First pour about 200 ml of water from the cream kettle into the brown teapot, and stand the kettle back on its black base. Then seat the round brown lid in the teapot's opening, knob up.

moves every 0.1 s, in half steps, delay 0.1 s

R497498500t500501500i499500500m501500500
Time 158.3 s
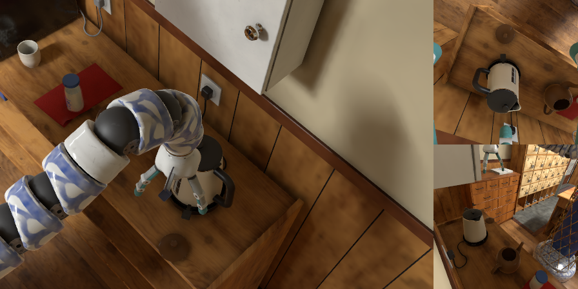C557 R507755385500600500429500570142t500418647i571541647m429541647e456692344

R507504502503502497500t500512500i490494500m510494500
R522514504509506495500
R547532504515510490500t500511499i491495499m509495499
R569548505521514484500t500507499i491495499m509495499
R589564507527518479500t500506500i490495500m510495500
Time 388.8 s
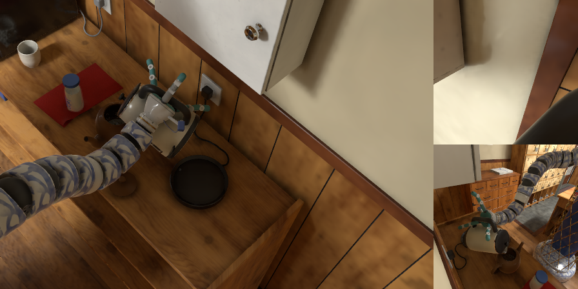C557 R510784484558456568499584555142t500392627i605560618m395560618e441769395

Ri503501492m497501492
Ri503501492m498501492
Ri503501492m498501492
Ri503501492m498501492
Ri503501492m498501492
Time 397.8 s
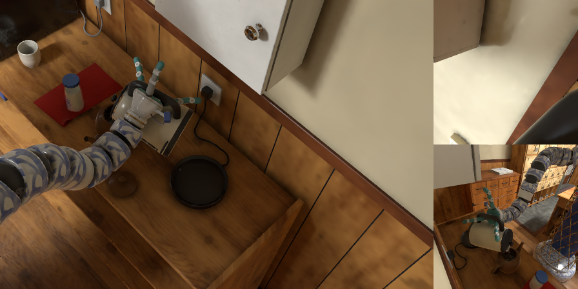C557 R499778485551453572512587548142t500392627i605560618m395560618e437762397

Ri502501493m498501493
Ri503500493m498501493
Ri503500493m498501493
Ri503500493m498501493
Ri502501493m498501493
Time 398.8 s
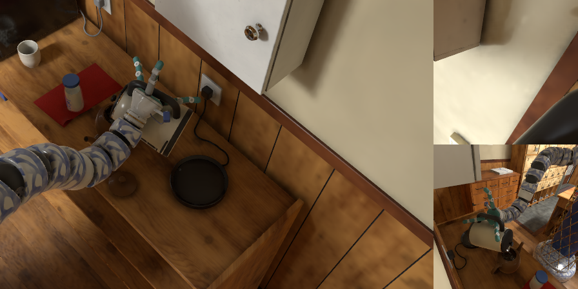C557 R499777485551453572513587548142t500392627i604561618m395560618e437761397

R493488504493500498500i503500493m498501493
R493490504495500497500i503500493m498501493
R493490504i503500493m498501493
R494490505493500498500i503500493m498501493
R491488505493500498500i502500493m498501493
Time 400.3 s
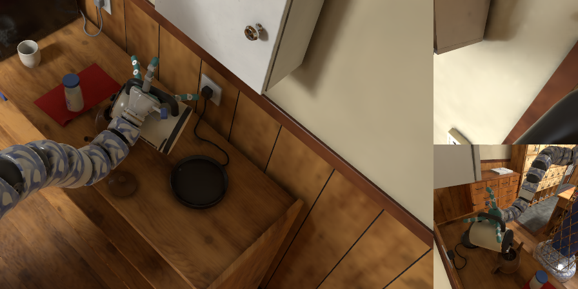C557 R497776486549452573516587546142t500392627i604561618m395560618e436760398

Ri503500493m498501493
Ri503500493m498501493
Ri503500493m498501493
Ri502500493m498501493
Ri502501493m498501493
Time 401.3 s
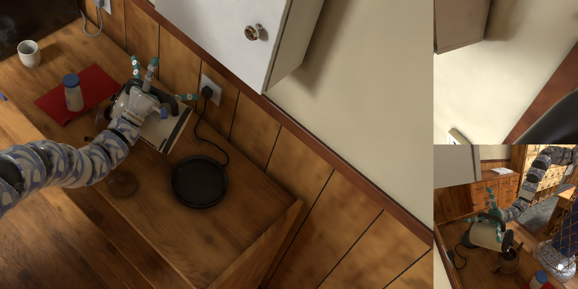C557 R497776486549452573516587546142t500392627i605560618m395560618e436760398

Ri502500493m498501493
Ri502500493m498501493
Ri502501493m498501493
Ri502501493m498501493
Ri502501493m498501493
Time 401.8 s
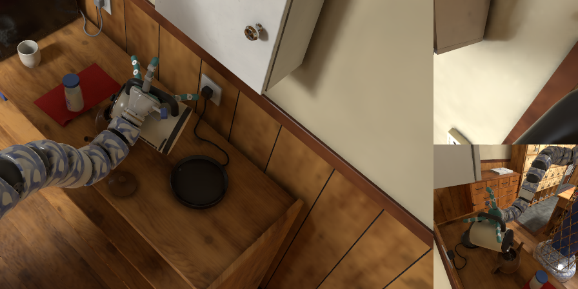C557 R497776486549452573516587546142t500392627i604561618m395560618e436760398

Ri502500493m498501493
Ri503500493m498501493
Ri503500493m498501493
Ri502500493m498501493
Ri502501493m498501493
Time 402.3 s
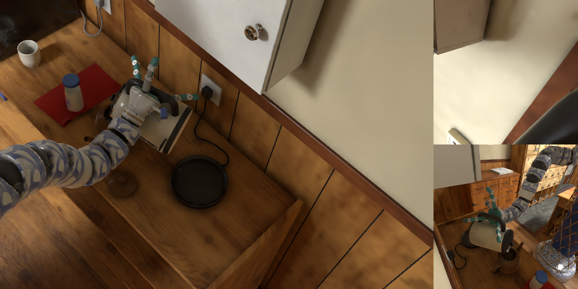C557 R497776486549452573516587546142t500392627i605560618m395560618e436760398

Ri502501493m498501493
Ri502501493m498501493
Ri502500493m498501493
Ri502500493m498501493
Ri502500493m498501493
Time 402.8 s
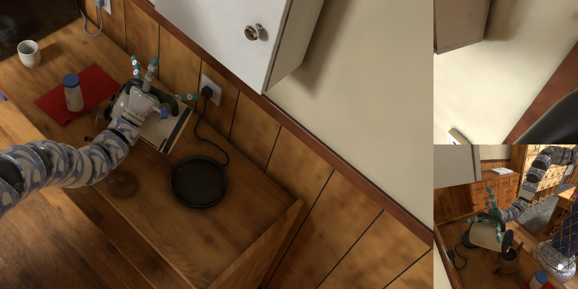C557 R497776486549452573516587546142t500392627i605560618m395560618e436760398

Ri502500493m498501493
Ri502500493m498501493
Ri502500493m498501493
Ri502500493m498501493
Ri502501493m498501493
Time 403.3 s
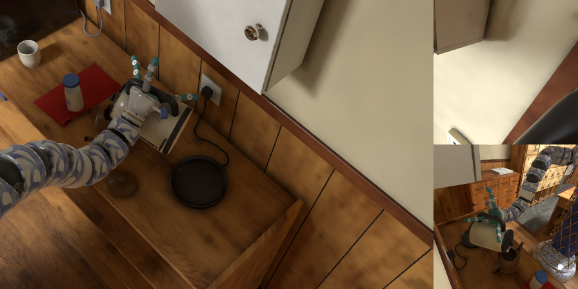C557 R497776486549452573516587546142t500392627i605560618m395560618e436760398

R496492501i502501493m498501493
R494492502494500500500i502501493m498501493
R493490504i502500493m498501493
R494490505495500497500i502500493m498501493
R494490505i502500493m498501493e501484510
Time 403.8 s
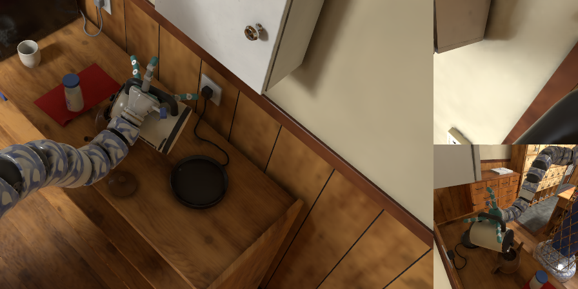C557 R496776487549452573517587546142t500392627i605560618m395560618e435760398

R494490502i502500493m498501493e501482510
R494490502i502500493m498501493e498482507
R494492502494498500500i502500493m498501493e497486503
Ri502500493m498501493e499488501
Ri502500493m498501493
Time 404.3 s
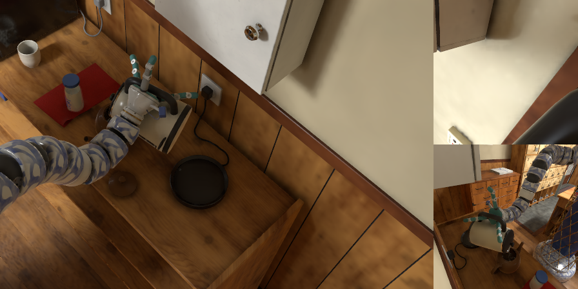C557 R495775487548452573517587546142t500392627i605560618m395560618e435759400

Ri502500493m498501493
Ri502501493m498501493
Ri502501493m498501493
Ri502501493m498501493
Ri502500493m498501493
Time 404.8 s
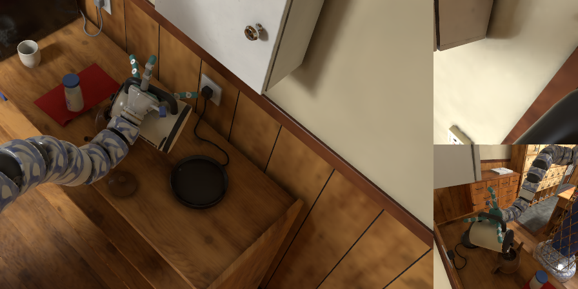C557 R495775487548452573517587546142t500392627i604561618m395560618e435759400

Ri502500493m498501493
Ri502500493m498501493
Ri502500493m498501493
Ri502500493m498501493
Ri502500493m498501493
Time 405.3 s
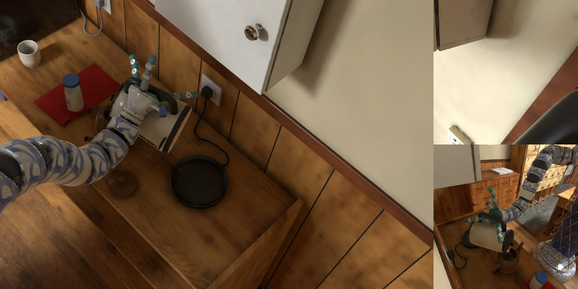C557 R495775487548452573517587546142t500392627i605560618m395560618e435759400

Ri502501493m498501493
Ri502501493m498501493
Ri502501493m498501493
Ri502500493m498501493
Ri502500493m498501493
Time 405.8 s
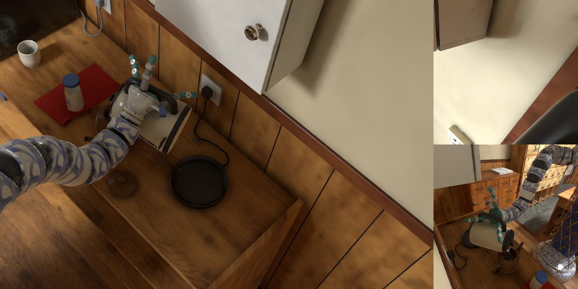C557 R495775487548452573517587546142t500392627i604561618m395560618e435759400

Ri502500493m498501493
Ri502500493m498501493
Ri502500493m498501493
Ri502500493m498501493
Ri502500493m498501493
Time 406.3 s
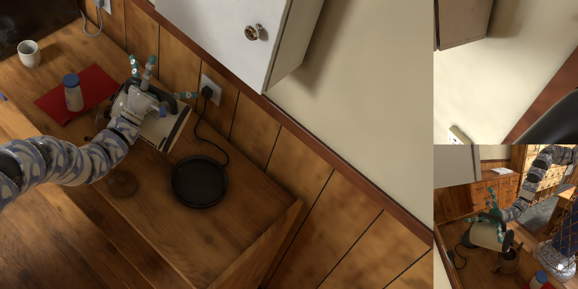C557 R495775487548452573517587546142t500392627i605560618m395560618e435759400

Ri502501493m498501493
Ri502501493m498501493
Ri502501493m498501493
Ri502500493m498501493
Ri502500493m498501493
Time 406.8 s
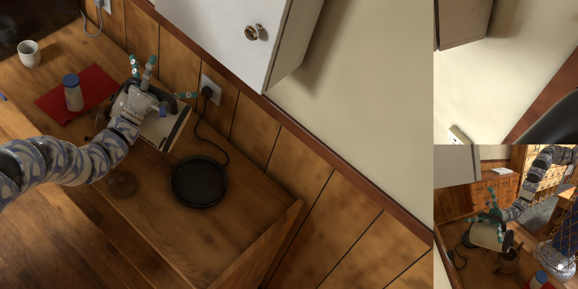C557 R495775487548452573517587546142t500392627i604561618m395560618e435759400

Ri502500493m498501493
Ri502500493m498501493
Ri502500493m498501493
Ri502500493m498501493
Ri502500493m498501493
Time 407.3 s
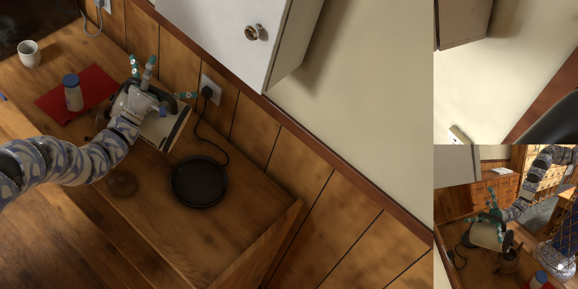C557 R495775487548452573517587546142t500392627i605560618m395560618e435759400

Ri502500493m498501493
Ri502501493m498501493
Ri502501493m498501493
Ri502501493m498501493
Ri502500493m498501493
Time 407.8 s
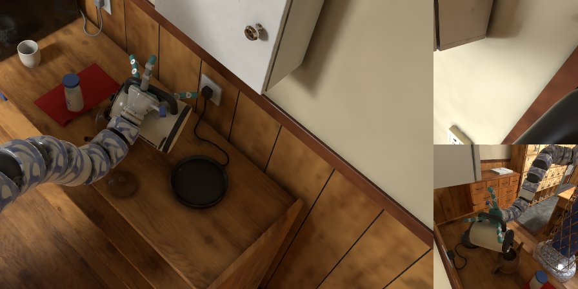C557 R495775487548452573517587546142t500392627i605560618m395560618e435759400

Ri502500493m498501493
Ri502500493m498501493
Ri502500493m498501493
Ri502500493m498501493
Ri502501493m498501493
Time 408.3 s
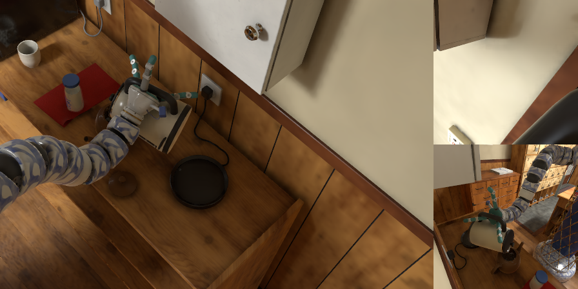C557 R495775487548452573517587546142t500392627i605560618m395560618e435759400

Ri502501493m498501493
Ri502501493m498501493
Ri502500493m498501493
Ri502500493m498501493
Ri502500493m498501493
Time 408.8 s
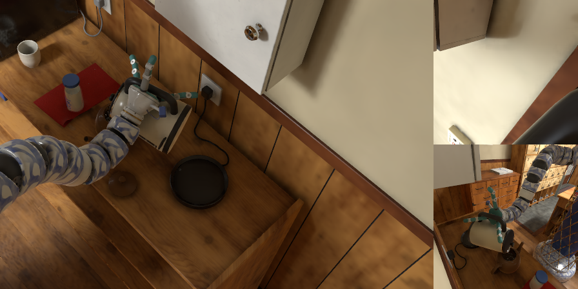C557 R495775487548452573517587546142t500392627i605560618m395560618e435759400

Ri502500493m498501493
Ri502500493m498501493
R501496499496500501500i502500493m498501493
R507500496497500505500i502500493m498501493e506500486
R517504493499500511500i502500493m498501493e511510474
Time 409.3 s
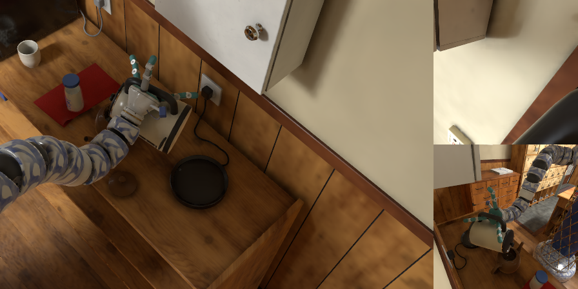C557 R496776487548452573517587546142t500392627i605560618m395560618e436759399

R528508486502500517500i502501493m498501493e513520464
R538512480506500522500i502501493m498501493e515520465
R547518477508500527500i502501493m498501493e516520470
R554522476508502533500i502501493m498501493
R558518478508502536500i502501493m498501493
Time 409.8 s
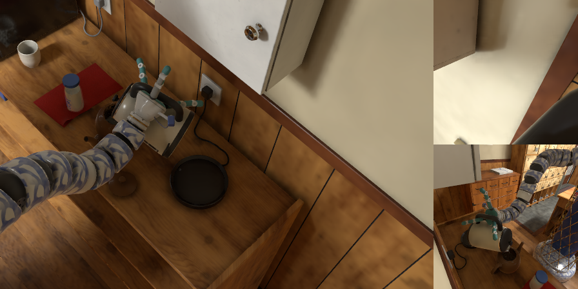C557 R504781483555455570503585552142t500392627i605560618m395560618e439765393

R559512479508504539500i502500493m498501493e509490486
R558512481508504539500i502500493m498501493e508488488
R555514480506504540500i502500493m498501493e504488486
R551514479506506540500i502501493m498501493e501486483
R548512476508506542500i502501493m498501493e499480484
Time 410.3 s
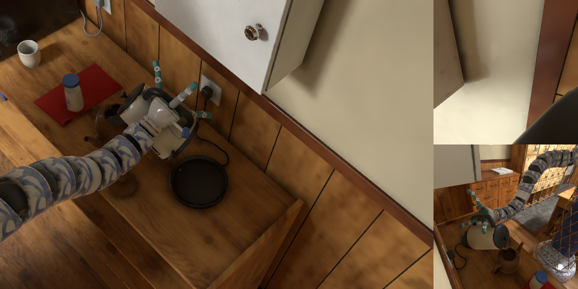C557 R517785478567465565484579559142t500392627i605560618m395560618e440766391

R548506473509508540500i502501493m498501493e502472487
R545510473509506540500i502501493m498501493e503468495
R546510470509508540500i502501493m498501493e503458500
R544512466510508542500i502501493m498501493e501448507
R542510466510510542500i502501493m498501493e501438516
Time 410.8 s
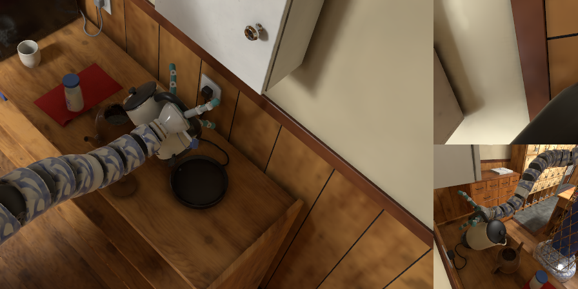C557 R527789472577477559469568567142t500392627i605560618m395560618e441761390

R540512464510510542500i502501493m498501493e500438521
R543508461510512542500i502501493m498501493e502440517
R543512459513512542500i502501493m498501493e504448510
R542512454513514542500i502501493m498501493e505452503
R541514453515514541500i495498504m498501493e510458496
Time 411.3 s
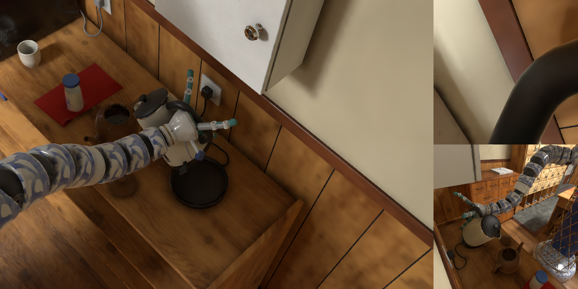C557 R536793464585491552460552575142t500392627i605560618m395560618e442753393

R541516450515516541500i493497505m498501493e513466488
R541518447516516539500i492496507m498501493e517476480
R543522443519516539500i496498504m498501493e518482476
R542526441519516539500m498501493e520486474
R542526439520516538500m498501493
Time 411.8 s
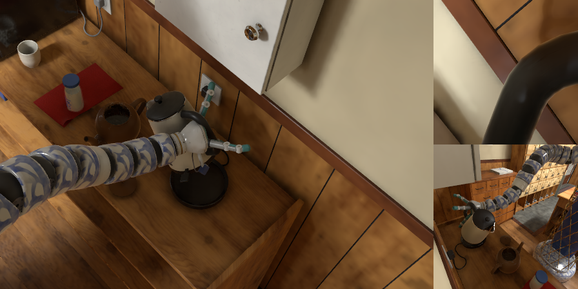C557 R546799453591504542459533585142t500392627i593554632m395560618e445751389

R542528439522518537500m498501493
R540532437522518534500m498501493
R539534436524518533500i503502496m498501493
R536540436525518534500m498501493e529504466
R533544435525518534500m498501493e529508466
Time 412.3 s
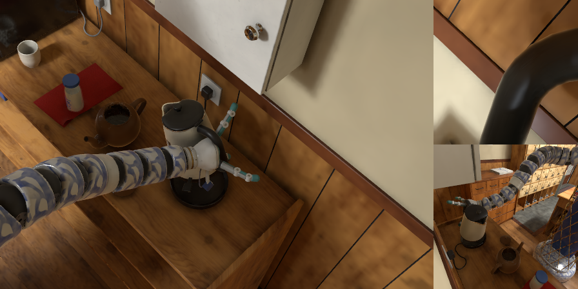C557 R555807440593515532466512593142t500392627i592553633m395560618e450754383

R533546435526518533500i504502495m498501493e529512466
R533548435526518533500i505503494m498501493e530514468
R535546437528518531500i506503493m498502493
R527550446524514527500i506504492m498502493
R513560467517508522500i507504490m498502493
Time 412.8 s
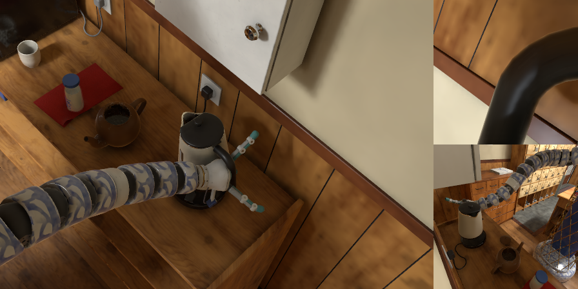C557 R562819427594525524477491597142t500392627i592553633m396561618e454761376

R504560483i507504489m498501493
R498554494i507504488m498501493
R496548498i508506486m498501493
R496536498i510507483m498501493
R496524498i511508481m498500493
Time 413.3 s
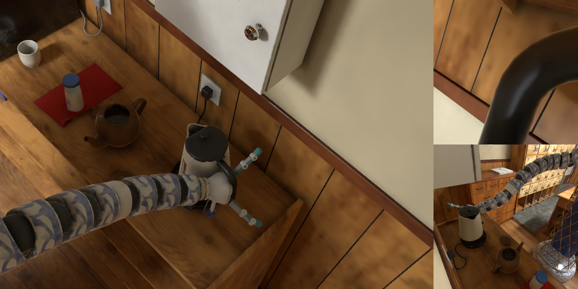C557 R564830425594527523479489597142t500392627i595554630m396561618e454772375

R494512500i511507481m497500493
Ri510507482m497500493
Ri509506484m497500493
Ri508506484m497500492
Ri507506485m497501493
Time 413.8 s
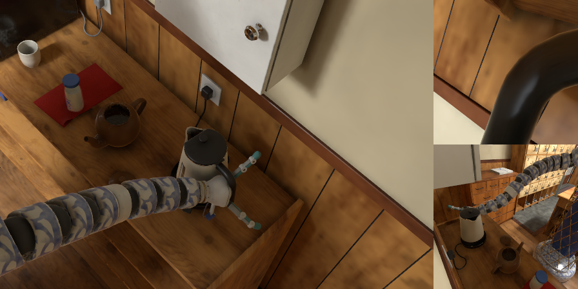C557 R563833425594527523479489597142t500392627i599557626m396560618e454775375

Ri507506485m497501492
R496494498i507505485m498501492
Ri507505485m497501492
R497496500i507505485m498501492
R496498504504502513500i507505485m498501492
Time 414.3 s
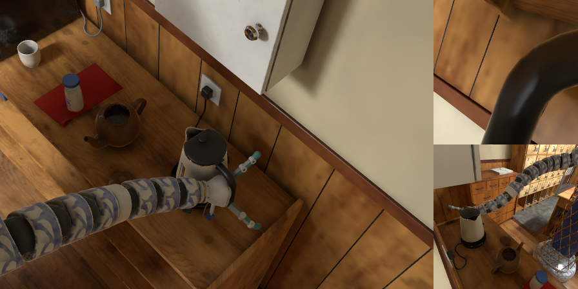C557 R563833425594527523479489597142t500392627i599557625m395560618e454775375

R495502507i507505486m498501493
R494504508i507505486m498501493
R493508504i507504486m497501493
R493508501i507504486m497501493
R494508500i507504486m497500493
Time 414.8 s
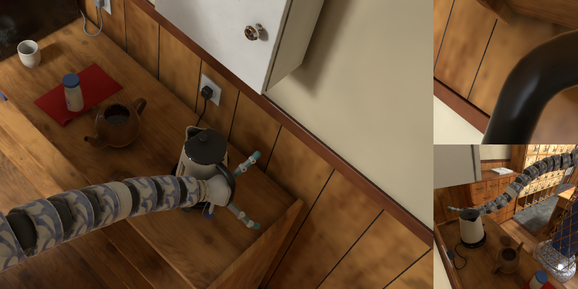C557 R563835426593528522480489597142t500392627i599557625m396561618e454776377

R496506501i507505486m497500493
R497504500i507505486m497501493
R497504500i507505486m498501493
Ri506505486m498501492
Ri506505486m498501492
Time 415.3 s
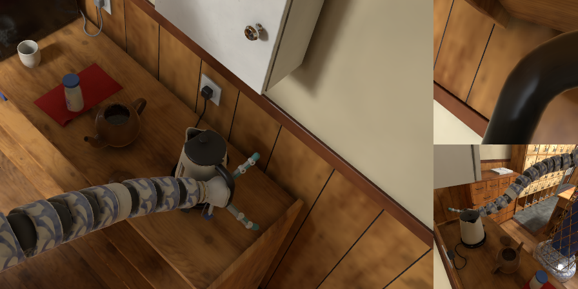C557 R563837426593529522480488597142t500392627i600558624m395560618e454778377

R497500497i506504486m498501492
Ri506504486m498501492
Ri506504487m498501493
Ri506504487m497501493
Ri506503487m497501492
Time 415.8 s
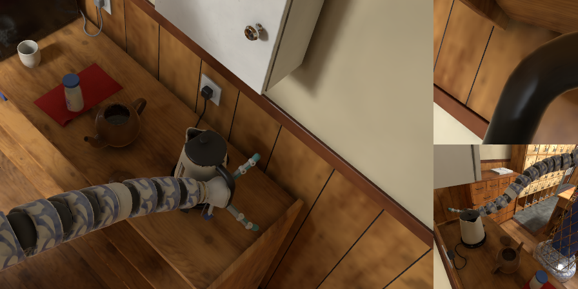C557 R563838426593530522480488597142t500392627i600559624m396560618e454777377

R497496500i506503487m497501492
Ri506503487m497501492
Ri506503488m498501493
R499496499501500504500i506503488m498501493
R499494499500500503500i506503488m498501493
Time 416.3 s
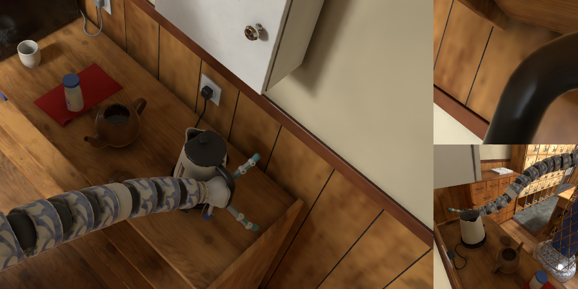C557 R562838426593530523480487597142t500392627i601559623m395560618e454777377

R500494500499500501500i506503488m498501492
R500494500497500500500i505503489m497501493
R500494500i505503489m497501493
R499494499500500500500i505503489m497501493
Ri504503489m498501492
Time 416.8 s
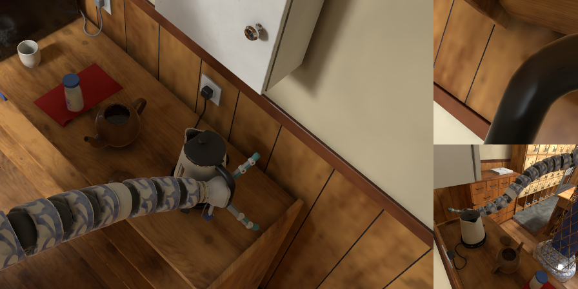C557 R563837426593529522480490597142t500392627i602559621m395560618e454777377

Ri504503489m498501492
Ri504502490m498501493
R499496501501500504500i504502490m498501493
Ri504502490m498501493
Ri504503489m498501492
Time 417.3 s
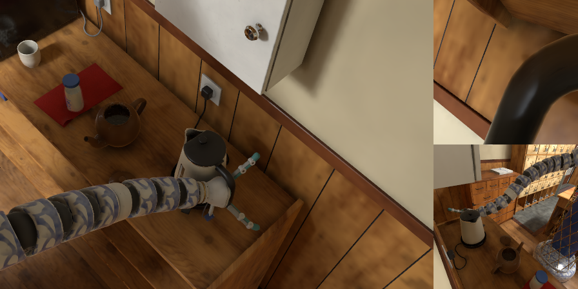C557 R563837426593528522480491597142t500392627i603559621m395560618e454778378

Ri504503489m498501492
Ri504503489m498501492
Ri504503490m498501493
Rt500501501i494497506m507496509
Rt500507507i488493513m512493514
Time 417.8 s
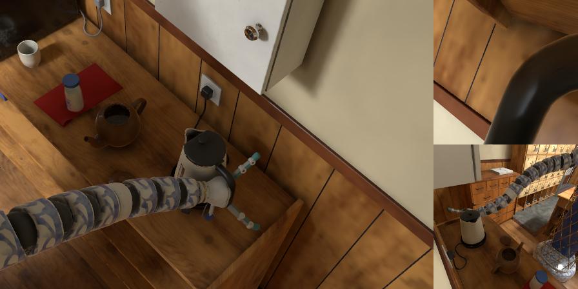C557 R563837426593528522480491597142t500392627i602559622m396560619e454778378

Rt500517514i483490517m521488521
Rt500524517i478487517m525485520
Rt500521513i482489511m520488513
Ri488493506
Rt500505503m506497501
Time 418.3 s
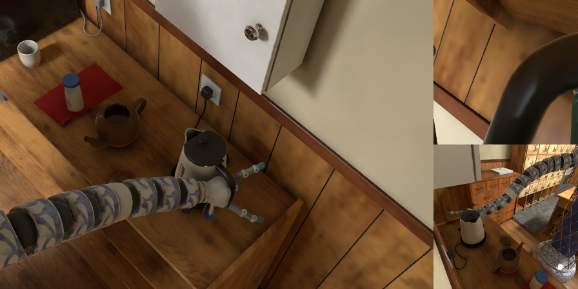C557 R563837426593529522480490597142t500417646i572541647m428541647e454777378

R497496500t500501501m502499499
hold
hold
hold
hold
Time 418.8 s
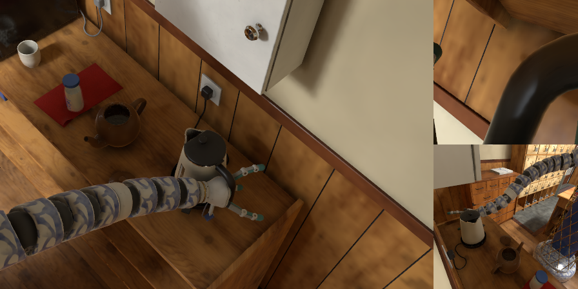C557 R563837426593529522480490597142t500418647i571541647m430540646e454777378

Rm499500500
hold
Rm499501500
hold
hold
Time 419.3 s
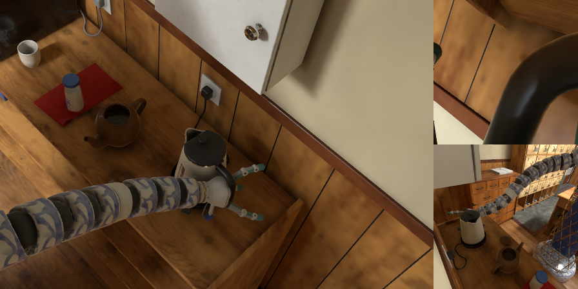C557 R563837426593529522480490597142t500418647i571541647m429541646e454777378

hold
hold
hold
hold
hold
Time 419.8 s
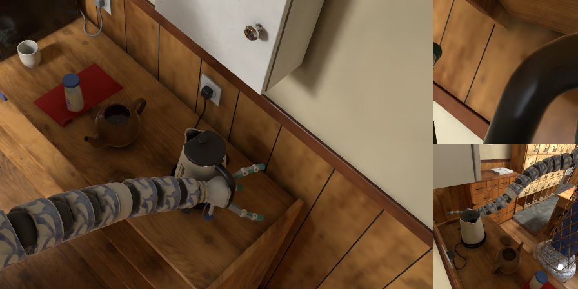C557 R563837426593529522480490597142t500418647i571541647m429541646e454777378

Rm499499501
hold
Rm500499501
hold
hold
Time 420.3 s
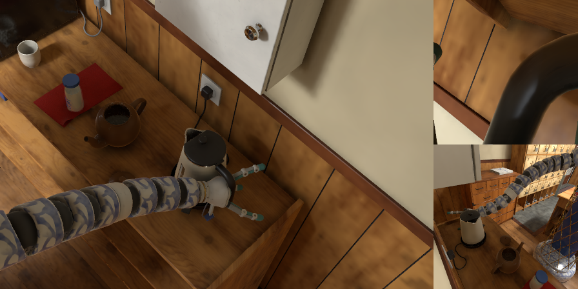C557 R563837426593529522480490597142t500418647i571541647m428541647e454777378

hold
Rm501500500
hold
hold
Rm500500499
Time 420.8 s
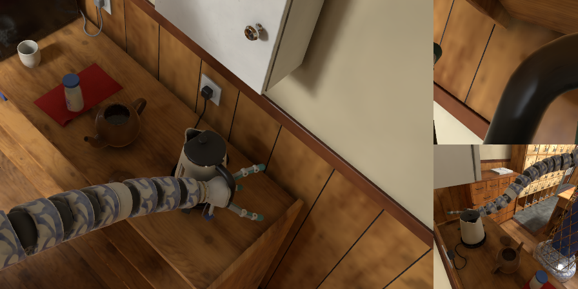C557 R563837426593529522480490597142t500418647i571541647m429541647e454777378

hold
hold
hold
hold
R497494500502500496500t500512500i490494500m511494500
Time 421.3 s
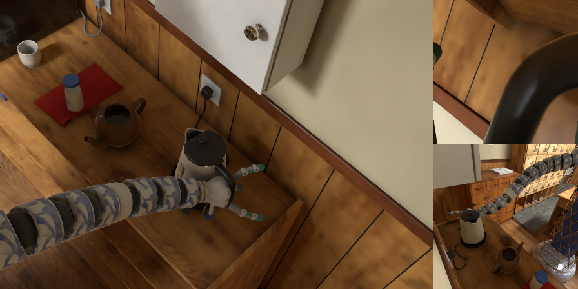C557 R563837426593529522480490597142t500418647i571541647m430541646e454777378

R496492501500498492500
R497492503501496486500t500511500i491495500m510494500e477558486
R496492504499494484500t500507499i492495499m509494499e471570483
R493492504501494483500t500506500i491495500m504497500e465580485
R493490504501492483500t500505500m504497500e462580491
